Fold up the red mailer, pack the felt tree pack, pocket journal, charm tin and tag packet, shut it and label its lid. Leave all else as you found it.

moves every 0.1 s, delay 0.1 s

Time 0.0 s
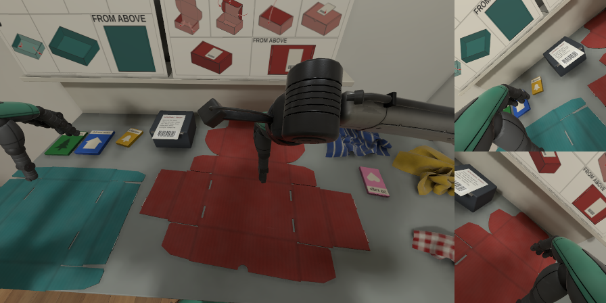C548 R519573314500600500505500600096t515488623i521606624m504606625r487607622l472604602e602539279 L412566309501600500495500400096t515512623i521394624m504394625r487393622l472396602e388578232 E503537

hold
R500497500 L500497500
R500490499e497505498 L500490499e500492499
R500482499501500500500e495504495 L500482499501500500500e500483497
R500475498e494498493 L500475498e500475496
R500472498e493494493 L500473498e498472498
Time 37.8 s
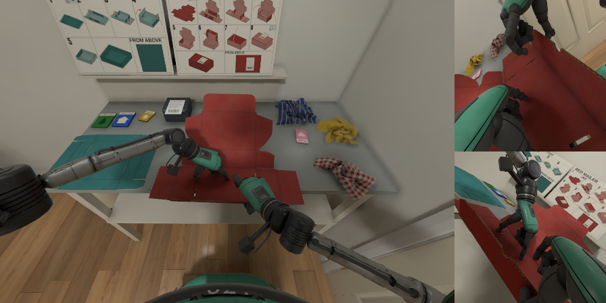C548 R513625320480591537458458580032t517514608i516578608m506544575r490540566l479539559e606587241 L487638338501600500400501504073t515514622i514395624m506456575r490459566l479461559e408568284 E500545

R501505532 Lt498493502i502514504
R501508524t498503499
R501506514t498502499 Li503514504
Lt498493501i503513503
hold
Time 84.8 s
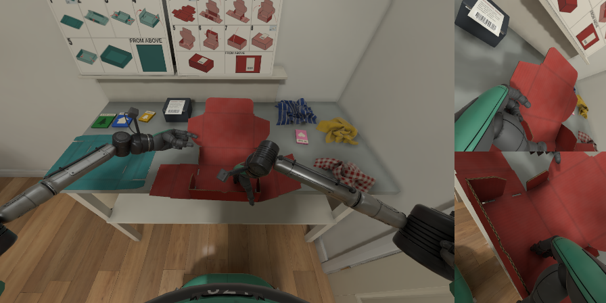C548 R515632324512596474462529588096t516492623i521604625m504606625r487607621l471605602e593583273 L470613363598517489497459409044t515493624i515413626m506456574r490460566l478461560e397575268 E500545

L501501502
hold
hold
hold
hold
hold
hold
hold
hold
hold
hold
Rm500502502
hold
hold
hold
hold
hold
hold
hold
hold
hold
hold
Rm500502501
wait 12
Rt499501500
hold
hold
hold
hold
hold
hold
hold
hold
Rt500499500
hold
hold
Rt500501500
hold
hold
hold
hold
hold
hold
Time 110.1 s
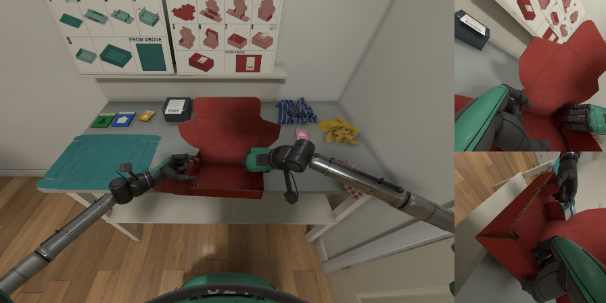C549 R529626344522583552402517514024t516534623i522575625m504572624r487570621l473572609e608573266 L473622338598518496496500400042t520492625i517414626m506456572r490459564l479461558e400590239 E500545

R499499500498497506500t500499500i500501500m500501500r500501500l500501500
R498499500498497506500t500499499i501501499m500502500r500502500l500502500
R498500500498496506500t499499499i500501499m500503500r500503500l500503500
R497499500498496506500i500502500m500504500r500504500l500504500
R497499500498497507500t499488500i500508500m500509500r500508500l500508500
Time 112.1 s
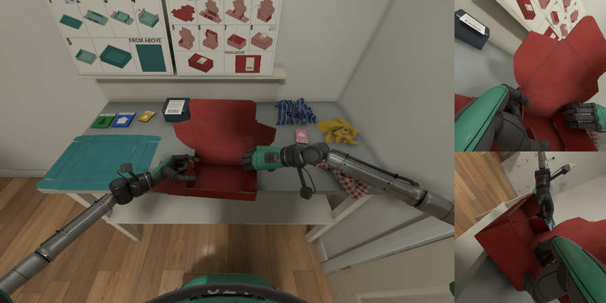C548 R526625343487588546401487498016t516540619i521573625m504570623r487581621l473583609e611570264 L473622338598518496496499400043t521493625i517413626m506456572r490459564l479461558e399590239 E500545

Rt499494503i500501500r500488500l500488500
Rr500490500l500491500
Ri500502500m500498500
Rt499500500i500501500m500499500
Rt499500500i500501500
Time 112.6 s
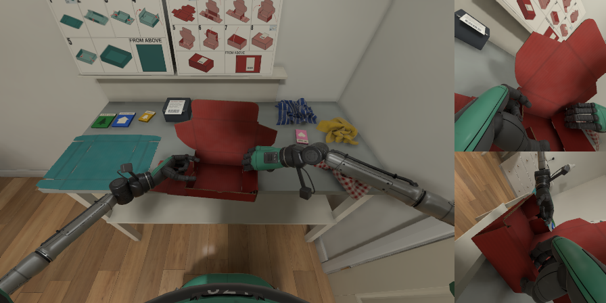C548 R525625343487588546401487498022t516532623i521572625m504566625r487565622l472567609e611570264 L473622338598518496496499400043t521493625i517413626m506456572r490459564l479461558e400590240 E500545

Rt499499501i500502501m500497500
hold
R500501501500500500500t499499500
Ri500501500m500498499 Lt494489499i499510499
Rt500499500 L499506501501500500500t496473496i501526496m500500498r500500498l500500499
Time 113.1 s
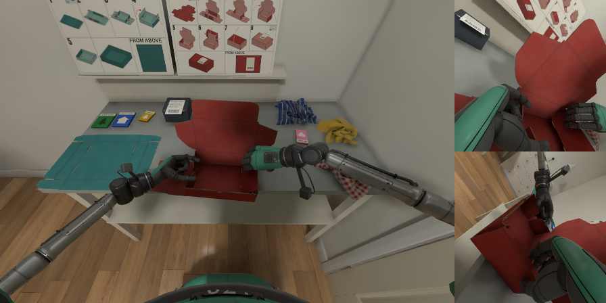C548 R525625343487588546401486497025t515530624i521574626m504565626r487565622l472567609e611570264 L473622338598518496496499400043t521493625i517414626m506456572r490459564l479461558e400590240 E500545

L498506502t498458490i503541489m500500497r500500497l500500497
Rm500499500 L498505502502500500500t497469491i502530491m500500497l501499497
L498503502t496492498i499505499m500500497r500500497
L499502502502500500500t495523506i497477507m500500505r500500502l500500502
L499502502502500500500t496528506i497469506m500501504r500500502
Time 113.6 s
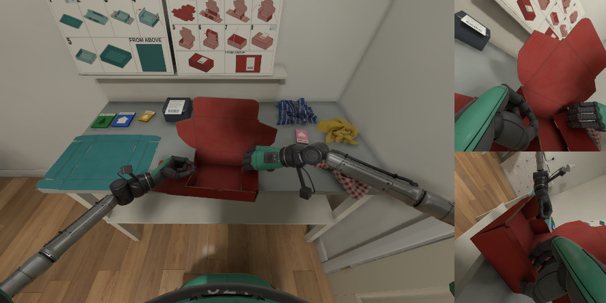C549 R525625343487588546401486498026t515528624i521575625m504565625r487565622l472567609e611570264 L472624338598518496496502400000t520461620i517443622m506456570r490459561l479460555e401591239 E500545

R500500500 L500500499499500500500t494537504i497464503
Lt492534500i497467499m500500501r500500502l500500502
Lt489529498i497472497
Lt490521497i496478497r500500502
Lt489511498i496483497l501500501
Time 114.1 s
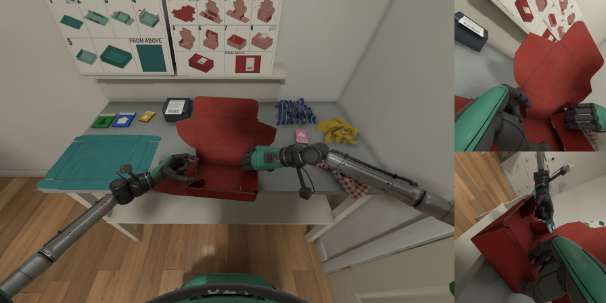C548 R525625343487588546401486498027t515529624i521575625m503566626r487565622l472567609e611570264 L473622338598517496496502400053t521501623i518411625m506457574r490459565l478460559e401591240 E500545

Rt500492500i500498500m501507499r500508500l500508500 Lt489506498
Rt500487500i500504500m501514499r500512500l500513500 L497508502t489501499i495490498
Rt500485500i500507500m501517499r500515500l500515500 L497508502500499501500t488498499i494492498
Ri500507500m500511500 L496507503501499501500t487495499i493494498
Ri500505500m500503500 Lt485493499i493497498
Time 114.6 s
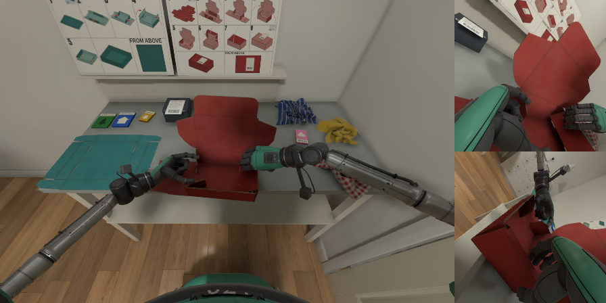C548 R525625343487588546401486498050t515515624i521580625m504581625r487578622l472581610e611570264 L473622338598517497496503400056t521502623i518406625m506457574r490459566l479460559e401591240 E500545

Lt484493499i493498499
L498508502t485494499i493499499
Ri501500500 Lt485496498i492499499
Lt485496498i492500499
Ri501499500 L499508501t485496499i493499499
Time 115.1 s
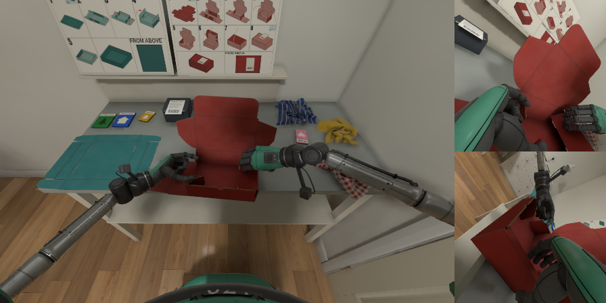C548 R525625343487588546401486498055t515512624i521584625m504582625r487581622l472583609e611570264 L472621339598517497496504400043t517493622i514412625m506457574r490459566l479460559e401591240 E500545

Lt485496499i494498499
Ri500498500 L500507501t485496499i496498499r500501501
L500506501t486495499i498499500
Ri500498500
Ri500498500 L501506500t488496499i499499500
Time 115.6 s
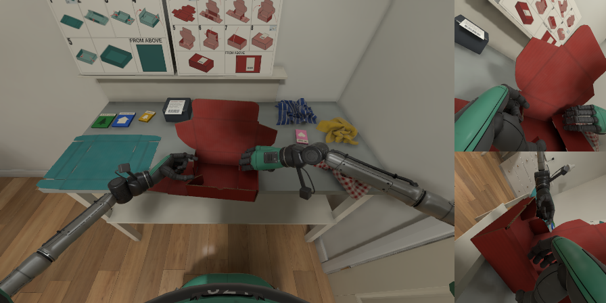C548 R525625343487588546401486498055t515512624i521583625m504582625r487581622l472583609e611570264 L472621339598517497496503400040t516490623i512413625m506457574r490460566l479460559e401591240 E500545

Ri500497500 L501506499
L501506498t489498499i500499500
L501506497
L501506496t490500500i501500500
L501506497i501501500
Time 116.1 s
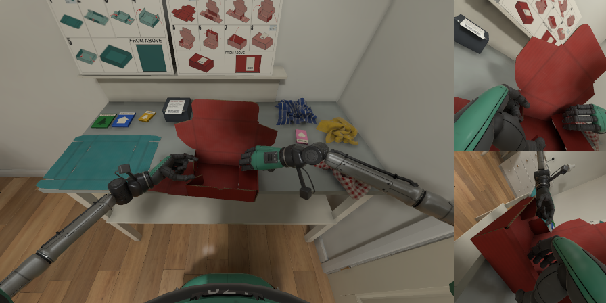C548 R525625343487588546401486498055t515512624i521582625m504582625r487581622l472583609e611570264 L472621338598517497496503400037t517486623i513412625m506457574r490460566l479460559e401591238 E500545

Lt490502500i501502500
Ri499497499 L500506499t489504500i500503500
Lt489504499i500503500
Ri499498500 Lt489505499
Lt488506499i500502500
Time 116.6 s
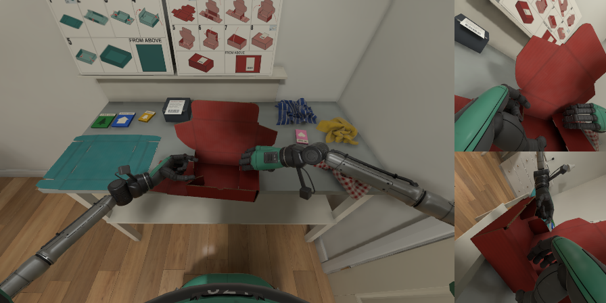C549 R525625343487588546401486498054t515512624i520581625m504582625r487581622l472583609e611570264 L472622337598517497496503400036t518487624i515414625m506457574r490460566l479460559e401591238 E500545

Lt488507499
L500505498t488507499
L500506497500500501500t488508499
Ri501499500 L500506497499500501500t488509499i500501500
L499507497498500501500
L499506497t487510499i500501500
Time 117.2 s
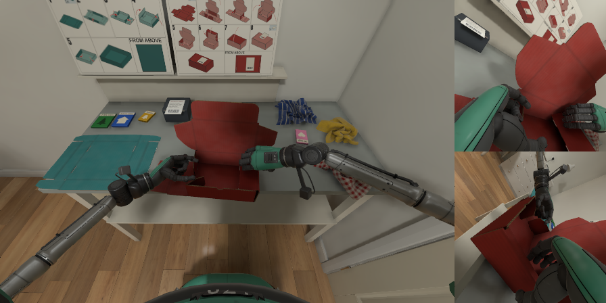C549 R525625343487588546401486498054t515512624i521581625m504582625r487581622l472583609e611570264 L472622337598517497497501400037t519488624i515415625m506457574r490460566l479460559e400591238 E500545

hold
hold
Lt486508498
Lt485508498
Rt500503500i500499500m500498500r500497500l500498500 Lt485508498
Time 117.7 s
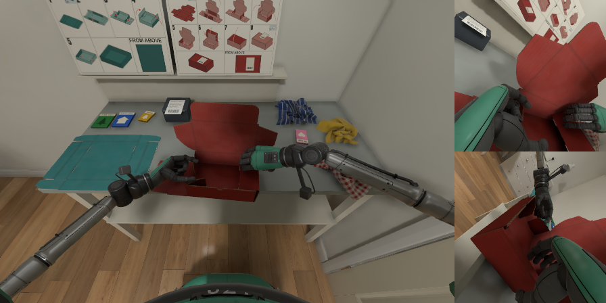C549 R525625343487588546401486498054t515512624i521581625m504582625r487581622l472583609e611570264 L472622337598517497497500400040t519491624i515415625m506457574r490460566l479460559e400590238 E500545

R498502500500502496500t500505500i500500501m500495500r500495500l500496500 L499506498i499500500
R496505501500505492500t500505500i500500501r500495500
R494506501501506491500t500504500i500499500m500495500r500495500l500496500 Lt485505498
R494506501501506491500t500504500i500500499m500496500r500495500l500496500 Lt485504498
R495505501501506491500t500504500i500501499m500496500r500495500l500496500 L498506499t485503498
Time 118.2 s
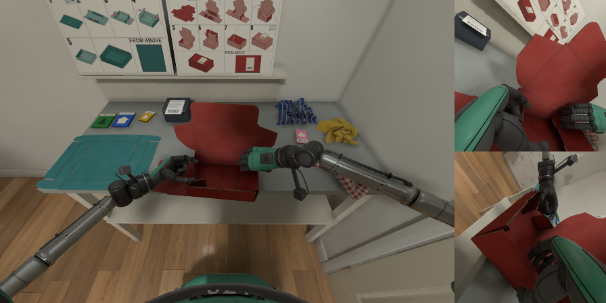C549 R524627343498588547400496504046t515518624i521581626m504576625r487575622l472578609e609572266 L473622337598517497497500400043t520494624i515415625m506457574r490460567l479460559e400590238 E500545

R495505501501506490500t500504500m500496500r500495500l500496500 Lt484502498
R495506501501506490500t500504500m500501500r500495500l500496500 L499506499t484501499
R495505501500505491500t500504500r500495500l500496500 Lt484500499
R498504500500504494500t500504500r500495500l500495500
R499502500501502497500t501508498i500495500m500497499r500505500l500502500 Lt485501498i499500500
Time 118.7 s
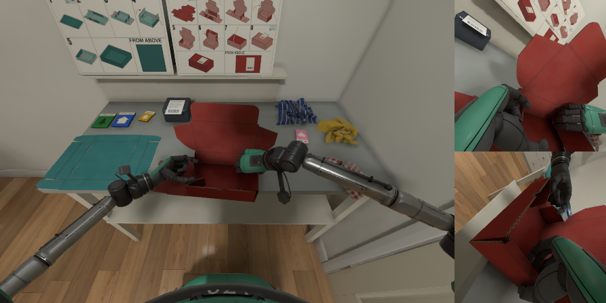C548 R523630343517587547402512514042t515522625i521582625m504576625r487567622l472572609e604575269 L472622337598517497497500400039t520490624i515415625m506457574r490460566l479460559e400590238 E500545

R501502500t503525492i500486499m500491498
R501502500501500499500t505539483i499477496m500486496 Lt485503499
Rt506540481i499478495m500487496 Lt486504499i498500500
R498501500501500499500t505534483i499482495m500487497r500499500
R496500499501500499500t505526488i500488497m500488498r500494500l500494500 Lt487498499i499499500
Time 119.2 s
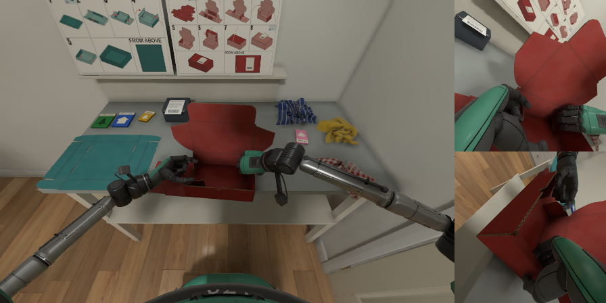C548 R524631344521585548402514516005t515544618i520563622m504564622r487573622l472574609e604576268 L472622337598517497497500400043t519494623i515415625m506457574r490460566l479460559e399590238 E500545

R497500499i500487496m500488497r500492500l500493500 Lt487497500
R498501499500501499500t505527486i500486496m501487496r500492500l500492500 Lt487496500
R499502500500501499500t505529484i500485495m501486495r500494500l500494500 L501506500501500501500t487496500
R499503500501501499500 Lt487496499i499499500
R500503500t506530483i500484494m500485494r500497500l501497500 Lt487496499
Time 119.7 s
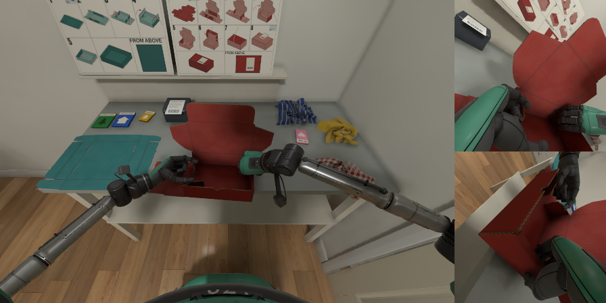C548 R524630343522584549403516517004t515543621i521562623m504562624r487563622l472565610e604576268 L472622337598518496496500400040t519491624i515415626m506457574r490460566l479460559e400590238 E500545

R501504500500501499500t506531482r501493497
R501504500500501498500m501484494
R502505500
hold
R503505500500501499500
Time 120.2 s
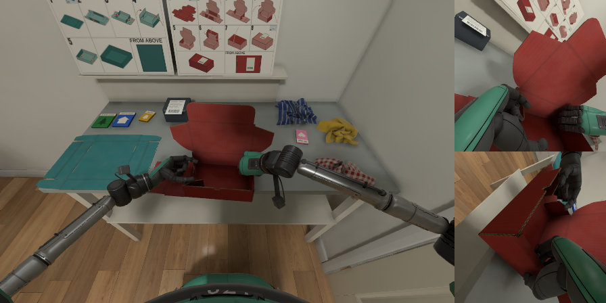C548 R525630343524583551403517518004t515543621i521561623m505562624r488562621l473563609e604576268 L472622337598518496496500400039t519490624i515415626m506457574r490460567l479460559e400590238 E500545

R504504500 Lt486499500
R505504500 Li499500499
R505503500
R506503500
R506502501 Lt486500499
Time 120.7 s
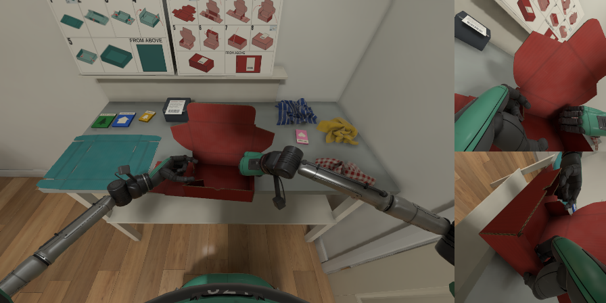C548 R525630343524583551403517518004t515543621i521562623m505562625r488562621l473563609e604576268 L472622337598517496496500400038t519490625i515415625m506457574r490460567l479460559e400590238 E500545

R506502501t505530482i499483493m500483492r500495498 Lt485501499
R506501502 Li499498500
Lt485503498
R505500502 Li500498500
R506500503 L500506499t485505498
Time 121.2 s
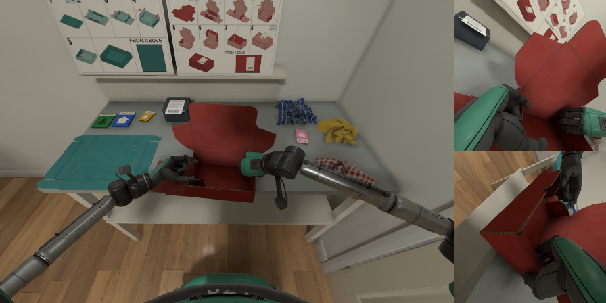C548 R526630342524583551403517518003t515543621i521562624m504562625r487562621l473563609e605576267 L472622337598517497496500400037t519488624i515415625m506457574r490460567l479460559e400590238 E500545

R506499503t505530483
Lt484507499
Lt484508499
Lt484509499
Lt484509498i499499500
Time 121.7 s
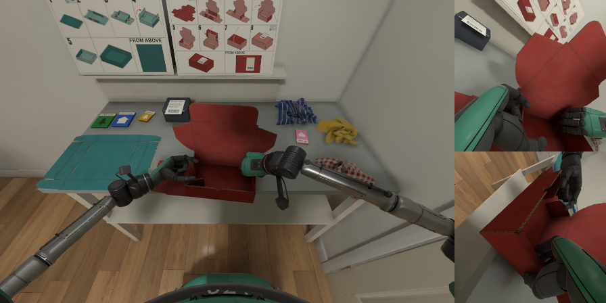C548 R526630342524583550403518518003t516543621i521562624m504562625r487562621l473563609e605575267 L473622337598517497497500400037t519488624i515415625m506457574r490460567l479460559e400590238 E500545

Rt504529484 Lt484510498i499499501
hold
Lt483509498
hold
R504501503501500501500t504525487i499485494m501486494
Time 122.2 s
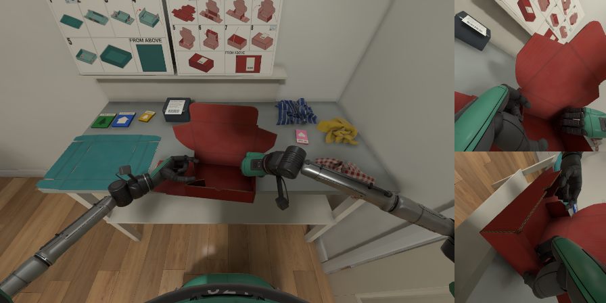C548 R526630342525583550403518518003t516543621i521562624m504562625r487562621l473563609e605575267 L473622337598517497497500400040t519491624i515415626m506457574r490460567l479460559e400591238 E500545

R504507503503497505500t502518492i499489496m501488495r500496499 Li499499499
R505514502505495510500t501512495i500492498m500490496r500497499
R505519501505493513500t501509496i500495498m500491496 Lt483508497
R505520500505492513500t502513494i500497499m500495499r501499500
R505518499505492513500t504512495i500498499m500496499
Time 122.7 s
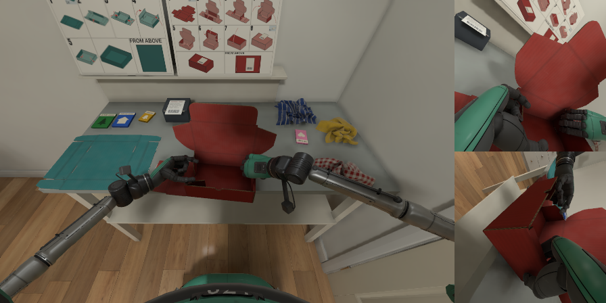C548 R526633343507581558400502510004t513541622i521561623m504560624r487561621l473563609e610574263 L473622337598517497497500400042t519492624i515414625m506457574r490460567l479460559e400591238 E500545

R504514499505493512500t504511496i500499500m500497500 Lt483506498i499500500
R503513500t504510496r500499500 Lt483504498
R504515500t503510496i500500501 Lt484502498
Rt503509497l500498499
L499507501t485502498
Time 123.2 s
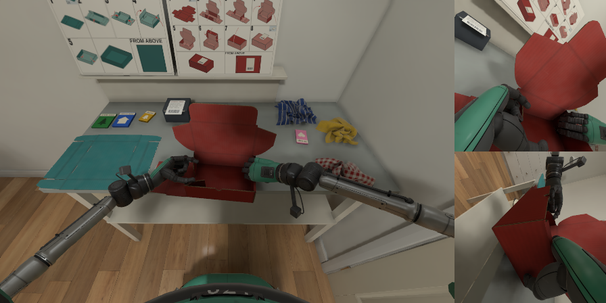C548 R526634343493579561401489503005t513540622i521561623m504561625r488561621l473563610e612571263 L473622337598517497497500400041t519492623i514414625m506457574r490460566l479460559e400591239 E500545

R503515500t504508498l500499500
Lt485502498
R503515500i500501500 Li500500499
Lt486502499
Rm500498499 Lt486502499
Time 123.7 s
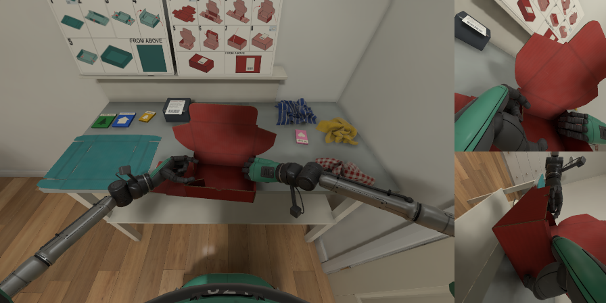C548 R526634343493579561401488503006t513540622i521561624m504560625r488561621l473563609e612570263 L472622337598517497497500400040t519490623i515415625m506457574r490460566l479460559e400591239 E500545

hold
R503515500 Li500500501
R503516500
Lt485502499
hold
R503517500 Li499500500
Lt486502499
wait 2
Lt487501499
hold
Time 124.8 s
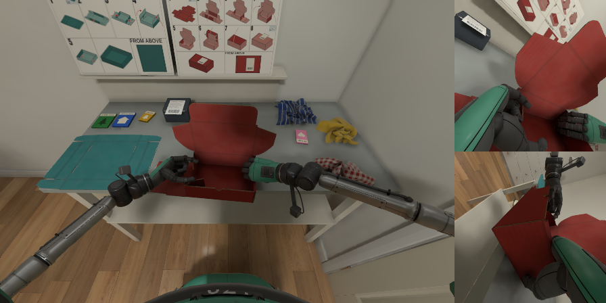C548 R525635343492579560401488503007t513539623i521562624m504560625r488561621l473562609e612570263 L472622337598518497497500400039t519490623i515415626m506457574r490460566l479460559e400590239 E500545

hold
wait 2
L500507501
Lt487501500
R503519500
hold
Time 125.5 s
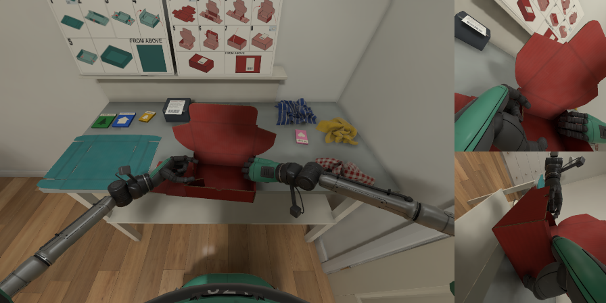C548 R525635343492579560401488503007t513539623i521562624m504560625r488561621l473562609e612570263 L472622337598518497496500400038t520489623i515415626m506457574r490460567l479460559e400591239 E500545

R504520500 Lt486502499
R504520500503499499500
hold
Lt486503499
Li499501499
hold
Lt485504500
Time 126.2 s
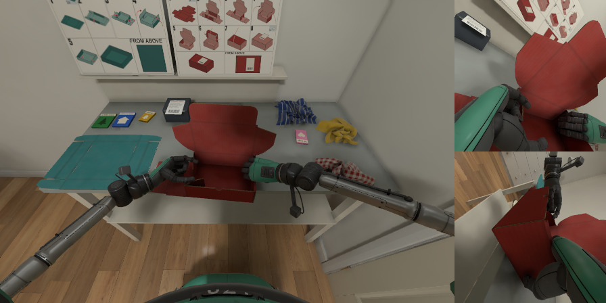C548 R525635343492579560401487503007t513539623i521562624m504560624r488561621l473562609e612570264 L472622337598518497497500400038t520489623i515415625m506457574r490460566l479460559e400591239 E500545

Li499500500
hold
hold
Lt484504499
L500506501i499500500
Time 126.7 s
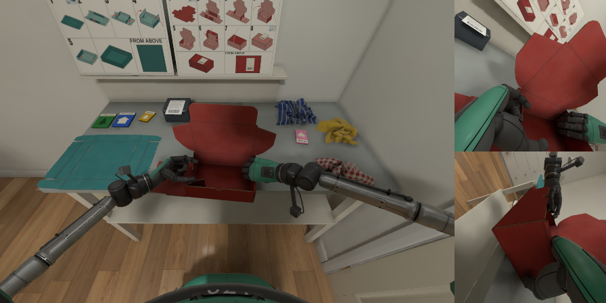C548 R525635343492579560401487503007t513539623i521562624m504560624r488561621l473562609e612570264 L472622337598517497497500400039t520490625i515415625m506457574r490460566l479460559e400591239 E500545

L500502501
L500498502t484504498
L498496503i500500501
L496495505
R504520500 L495496507502500500500t491504498i501500500
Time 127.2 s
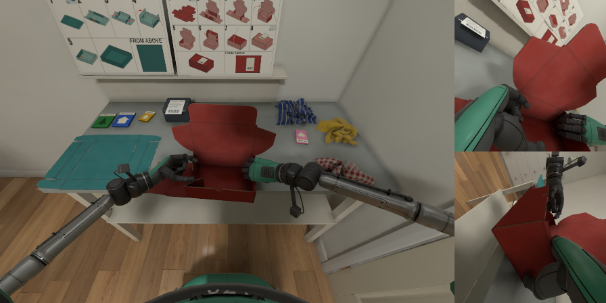C548 R525635343491579560401487503007t513539623i521562624m504560624r488561621l473563610e612570263 L472620337598518497497500400041t511492624i514415626m506457574r490460567l479460559e399589239 E500545

L495498508t494504499
L497500506t498503499
Lt499501500
L500501503t501500500
Lt502499500
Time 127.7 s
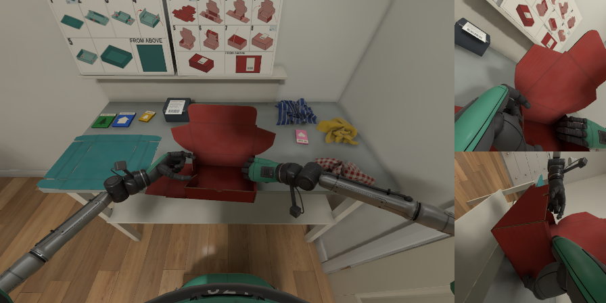C548 R525635343491579560401487503007t513539623i521562624m504560624r488561621l473563610e612570263 L470619339598518497497502400044t508495623i515415625m506457574r490460567l479460559e399590239 E500545

Lt504498500
Lt504497501
L501502503t504497501
Lt502497501
hold
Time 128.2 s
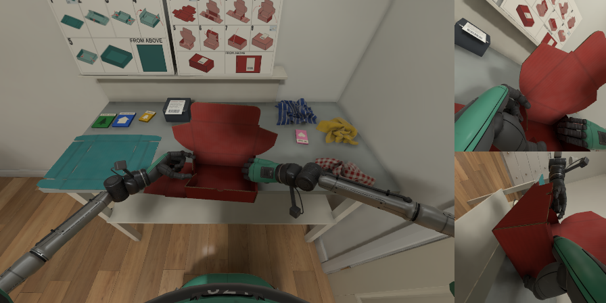C548 R525635343492579560401488503007t513539623i521562624m504560624r488561621l473562609e612571263 L470619339598518497497502400041t516492624i515415625m506457574r490460567l479460559e400590240 E500545

Lt501498500
hold
Lt499500500
Lt498502500
hold
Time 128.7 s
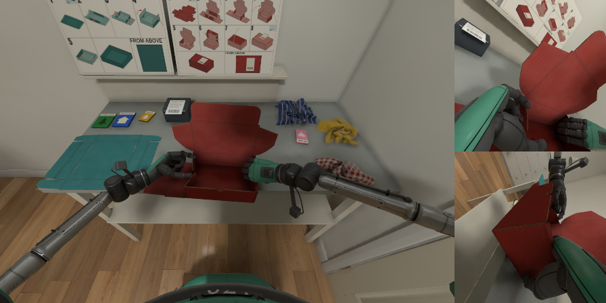C548 R525635343492580560401488503007t513539623i521562624m504560624r488561621l473562609e612571263 L470619339598518497497502400039t517490624i515415625m506457574r490460567l479460559e400590240 E500545

R505516500t504508498i500501500 L502501502t498502500
R505513500t503506498 L504502502
R505511501i500502500 L505502502t498501500i500499501
R504508501t503505499m500499500 L505502502i500499500
R505507500 L505503501t497500500
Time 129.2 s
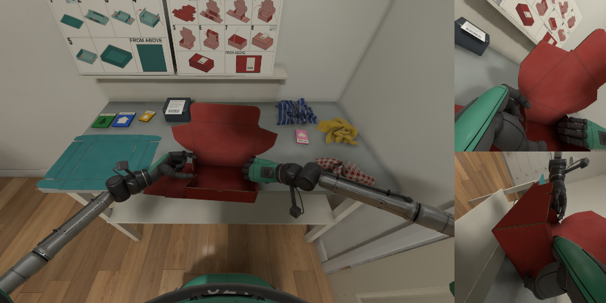C548 R526635342493580560401489503008t513539623i521564624m504560625r488561621l473562609e612570263 L472619339598518497497502400042t516492625i515414626m506457574r490460566l479460559e400590239 E500545

Rm500498500l500499500 L503505500
R504508500i500499500 L502507500
Rm500497499 L502508501
L502506501t496499499
Rm500498499 Lt495499499
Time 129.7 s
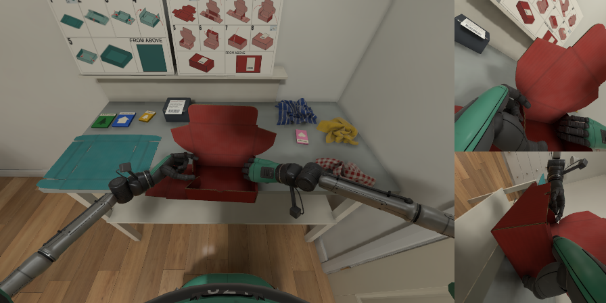C548 R526635343493579561401489503008t513538623i521563624m504560625r488561622l473562610e612571262 L473622339598518497497502400042t517493625i515414625m506457574r490460567l479460559e402591240 E500545

hold
Lt494498500i500501500
hold
L501503501t493498500
L501504501
Rt502506498 L501504501501500501500
L501504500t492497499
Lt491497499
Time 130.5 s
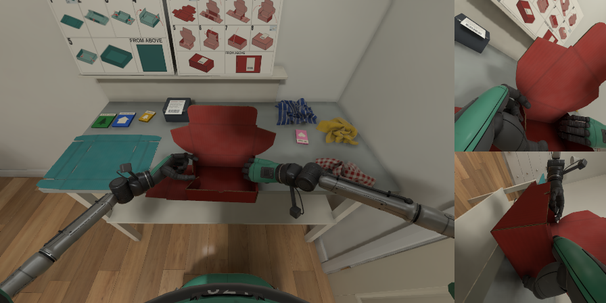C548 R526635343493579561401489503008t513538623i521563624m504560625r488561622l473562610e612571262 L472622339598518497497502400042t518493624i515415625m506457574r490460567l479460559e402591240 E500545

L501504501
Lt490498499
hold
Lt489497500i499499500
R503507500t501506498 L502504500500500500500
R503506501 L502505500499500500500
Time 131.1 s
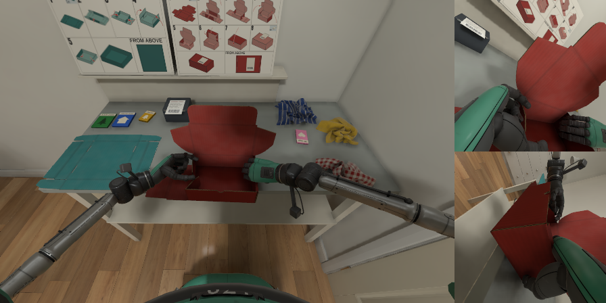C548 R526635343493579561401489503008t513538623i521563624m504560625r488561622l473562610e612571262 L472622339598518497496502400042t518492624i515415625m506457574r490460567l479460559e402591240 E500545

R502504501 Lt490497500
R502502501 L501505500499500501500
R501501502 L501505499498500501500
R500500502 L501505499498500501500i499501500
R500499502 L501505499
